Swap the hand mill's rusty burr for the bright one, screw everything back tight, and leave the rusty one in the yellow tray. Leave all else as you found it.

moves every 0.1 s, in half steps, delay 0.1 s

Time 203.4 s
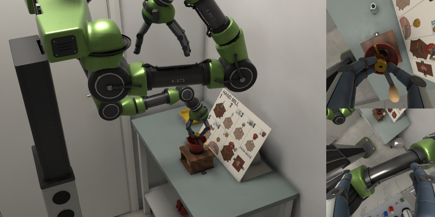C532 R496615521505600503598496482126t500425646i512574647m488574647e549634521 L531780641494600502596506474024t500522645i512481646m488482646e435720617

L498498497499644498500t500501500
L499498498499646498500t500501499
L499498498499646498500t500500499i500498500m500497500
L497498500498646501500t500497500i500504500m500504500
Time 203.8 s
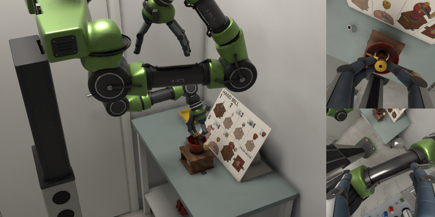C532 R496615521505600503598496482126t500425646i512574647m488574647e549634521 L531780641498600506539506408027t500524644i512479646m488479646e443718621

L496498498498646501500t500497501
L496496498498640501500
L496496498498600501500t500496500i500501500m500505500
L496496498498548501500t500497499i500503499m500502499
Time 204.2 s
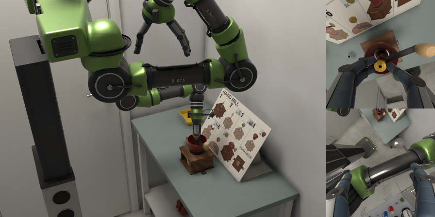C532 R496615521505600503598496482126t500425646i512574647m488574647e549634521 L531780641502600506476506403022t500521645i512481647m488483647e453713625

L499498498498478501500t500490496i500510497m500509497
L502498499500420500500t500483493i500516494m500515494
L502498499500380500500t500482492i500517493m500517493
L502498499500360500500t500488495i500512495m500511495
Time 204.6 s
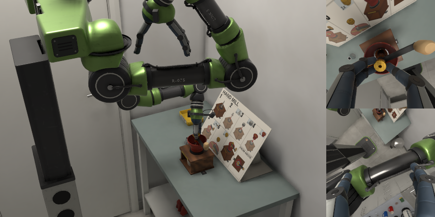C532 R496615521505600503598496482126t500425646i512574647m488574647e549634521 L531780641500600506502506400017t500519644i512483646m488485646e450715624

L502496499499354498500t500489496i500511496m500510496
L501496502499354498500t500487495
L501496502499354498500t500485494i500513495m500512495
L500496503500354497500t500483493i500515494m500514494
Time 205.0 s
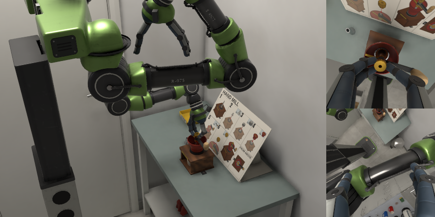C532 R496615521505600503598496482126t500425646i512574647m488574647e549634521 L531780641495600504573506432018t500519644i512483646m488485646e440719620

L500496503500354497500t500482492
L500496503500362497500t500486495i500512496m500511496
L500496503500402497500t500495499i500504499m500504499
L500496503500452497500t500501500i500499500m500499500
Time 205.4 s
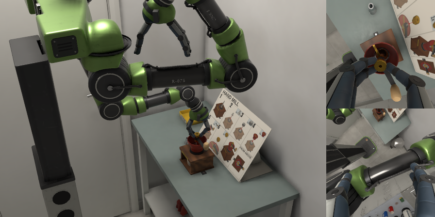C532 R496615520505600503598496482126t500425646i512574647m488574647e549634521 L532780641494600500600506500018t500519644i512483646m488485646e434721616

L497498502502522499500t500502500i500498500m500498500
L496498501502580499500t500503500i500497500m500497500
L497500500502620499500i500497500
L498500497500638500500t500502500
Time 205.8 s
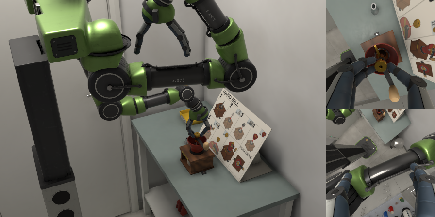C532 R496615521505600503598496482126t500425646i512574647m488574647e549634521 L531780641495600503594506465026t500523645i512479647m488481647e435720617

L498500497499644498500
L498496497499646498500t500500499
L498496497497648500500t500499500i500498500m500496500
L498496497498648501500t500498501i500504500m500504500
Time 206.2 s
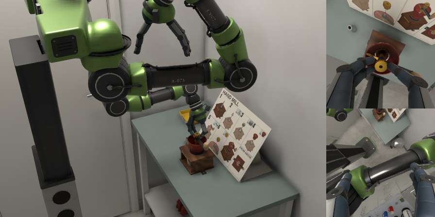C532 R496615521505600503598496482126t500425646i512574647m488574647e549634521 L531780641498600506549506413027t500524644i512478647m488480647e443718621

L496498498498648501500t500498501i500505500m500505500
L496498498498638501500t500497501i500505500
L496498498498600501500t500496500i500505500m500501500
L496498498500548503500t500495500i500500499
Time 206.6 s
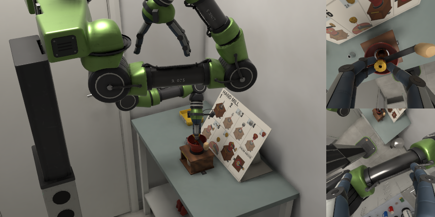C532 R496615521505600503598496482126t500425646i512574647m488574647e549634521 L531780641503600506476506403021t500521646i512482647m488483647e453713624

L499498498500478503500t500496498i500504498m500505498
L499498498500420503500t500489496i500511496m500512496
L500498500500380500500t500482492i500517494m500518493
L500496500499362498500t500480491i500517493m500519492
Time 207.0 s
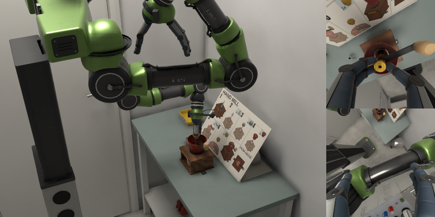C532 R496615521505600503598496482126t500425646i512574647m488574647e549634521 L531780641500600506502506400018t500519645i512483646m488484647e450715624

L500496500499356498500i500516494
L500496500499354498500
L498496501499354498500
L498496501500354497500
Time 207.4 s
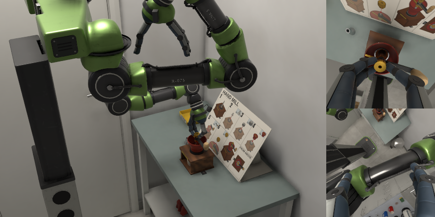C532 R496615521505600503598496482126t500425646i512574647m488574647e549634521 L532780641494600503580506440017t500519645i512484646m488485646e440719620

L498496501500354497500
L498496501502360496500
L498496501501398494500
hold
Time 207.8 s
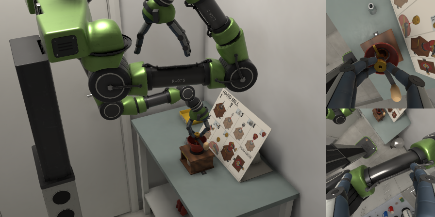C532 R496615521505600503598496482126t500425646i512574647m488574647e549634521 L532780641494600499600506501017t500519645i512484646m488485646e434721616

L498496501
hold
Lt500486494i500511496m500513495
Lt500487495
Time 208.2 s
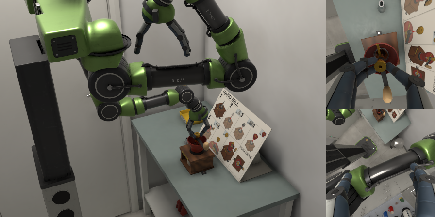C532 R496615521505600503598496482126t500425646i512574647m488574647e549634521 L532780641496600499599504510018t500519645i512484646m488485647e433721615

Lt500493498i500505499m500507498
Lt500499500i500501500m500501500
L498498501501524502500t500501500i500499500m500499500
L497498500501566502500t500502500i500498500m500498500
L497498500501606502500t500503499i500497499m500497499
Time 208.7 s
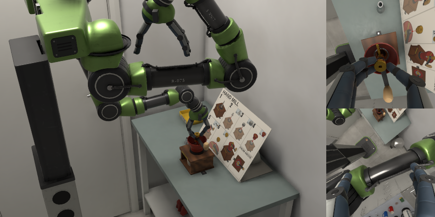C532 R496615521505600503598496482126t500425646i512574647m488574647e549634521 L532780641495600501600505499022t500522645i512482647m488483647e434721616

L498498497500632500500t500503499i500497499m500497499
L498500497499642498500
L498498497499646498500t500501500i500497500m500496500
L498498497497648500500t500500501
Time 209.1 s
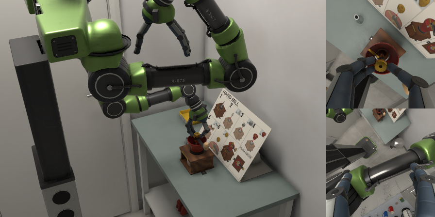C532 R496615521505600503598496482126t500425646i512574647m488574647e549634521 L531780641496600505573506432028t500524644i512479646m488480646e440719620

L498498497497648500500i500498501
L497498500498648501500t500497501i500503501m500504500
L494498499498646501500t500496500
L494496499498620501500t500495500i500505500
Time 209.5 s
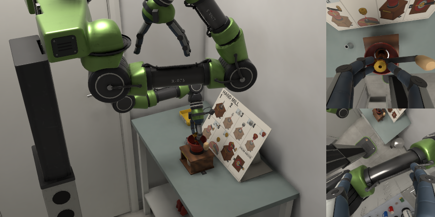C532 R496615521505600503598496482126t500425646i512574647m488574647e549634521 L531780641502600506490506401024t500522645i512480647m488481646e450715624

L496496498498576501500t500495500i500506500m500504500
L497496500498512501500t500501500i500506500m500504500
L499498498500446503500t500496498i500504498m500503499
L499498498500396500500t500488495i500509496m500509497
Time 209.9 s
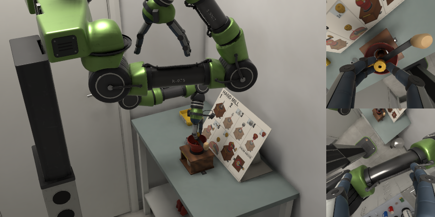C532 R496615521505600503598496482126t500425646i512574647m488574647e549634521 L531780641502600505478506403021t500521645i512483647m488482647e453713625

L499498498500370500500t500480492i500514494m500514494
L499496498499358498500t500479491i500515494m500515494
L498496501499354498500m500516494
L500496503499352498500i500516494m500515494
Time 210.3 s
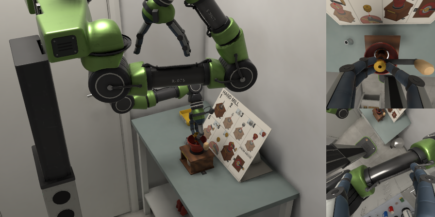C532 R496615521505600503598496482126t500425646i512574647m488574647e549634521 L532780641497600506549506413018t500518644i512483646m488484646e444718621

L500496503499352498500t500481492
L498496501500354497500
L497494502500354497500
L497494502501378494500
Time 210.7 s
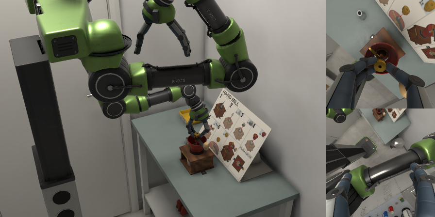C532 R496615521505600503598496482126t500425646i512574647m488574647e549634521 L532780641493600500599507485018t500519644i512484646m488484646e436720617

L498492501501420494500
L498490501
L498488501
L498490501
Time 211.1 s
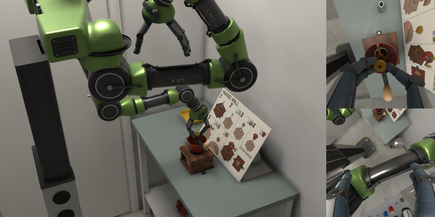C532 R495615521505600503598496482126t500425646i512574647m488574647e549634521 L532778641496600499599505510017t500518644i512484646m488484646e433721615

hold
hold
hold
hold
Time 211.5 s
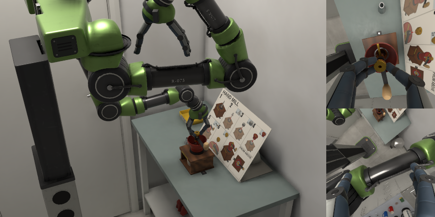C532 R496615521505600503598496482126t500425646i512574647m488574647e549635521 L532778641495600500599505511017t500518644i512484646m488484646e433721615

hold
L485484493500506500500
L473470483500512500500
L449458463500524500500
L427456444500534500500
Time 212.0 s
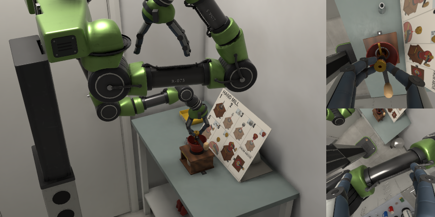C532 R496615521505600503598496482126t500425646i512574647m488574647e549634521 L529775639496600500600504505017t500518644i512484646m488484646e430722614

L414452426500542500500
L413450414500546500500
L425448403500548500500
L442448396500548500500
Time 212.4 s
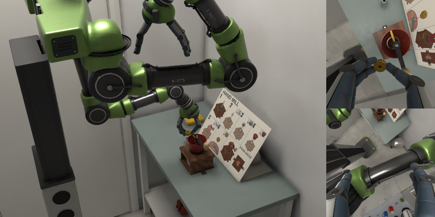C532 R495615521505600503598496482126t500425646i512574647m488574647e549634521 L516767626496600502598504481017t500518644i512484646m488484646e417723610

L469450389498548501500
L494454389498548501500
L520468402498544501500
L536484420498536501500
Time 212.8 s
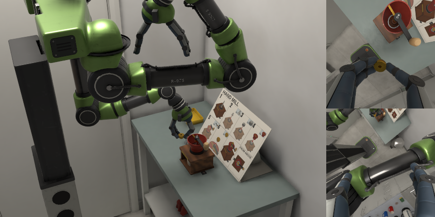C532 R496615521505600503598496482126t500425646i512574647m488574647e549635521 L512760611497600503591504459017t500518644i512484646m488484646e415723610

L532494449498524501500
hold
hold
hold
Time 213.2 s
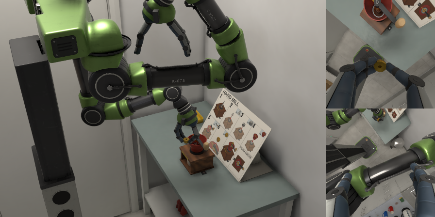C532 R496615521505600503598496482126t500425646i512574647m488574647e549635521 L517759603496600503585505447017t500518644i512484646m488484646e420723610

hold
hold
R497502500 L498502501
R498508501e498514501 L498508501e503508500
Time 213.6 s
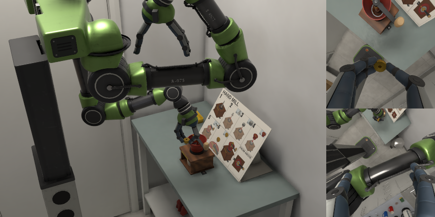C532 R496615521505600503598496482126t500425646i512574647m488574647e549635521 L517759603496600502585504447017t500518644i512484646m488484646e420723610

R497518500e498524501 L498518501e503520500
R496530501e500534503 L497530500e503534500
R496542501e500546503 L497542500e503546500
R496554501e498558501 L497554500e502552499
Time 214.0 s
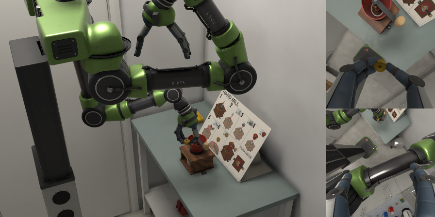C532 R496620521505600503598496482126t500425646i512574647m488574647e549639521 L517763603496600502585504447017t500518644i512484646m488484646e420727610

R496566501e498570501 L497564500e500556500
R497566500e498572501 L497566500e500556500
R497562500e498566501 L497560500e500556500
R497556500e498560501 L498556501e502556499
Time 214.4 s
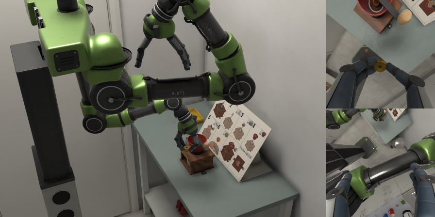C532 R496629521505600503598496482126t500425646i512574647m488574647e549649521 L517773603496600502585504447017t500518644i512484646m488484646e420736610

R496554501e500560503 L498554501e503556500
R496556501e500560503 L498556501e503556500
R496554501e500558503 L497554500e503556500
R496556501e498560501 L497554500e502556499
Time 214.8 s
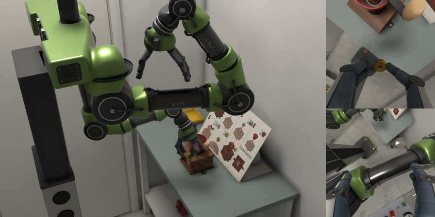C532 R496638521505600503598496482126t500425646i512574647m488574647e549659521 L517782603496600502585504447017t500518644i512484646m488484646e420745610

R497554500e498558501 L497552500e503556500
R497556500e498560501 L497554500e502556499
R497552500e500558503 L498554501e503556500
R496554501e500558503 L498554501e503556500
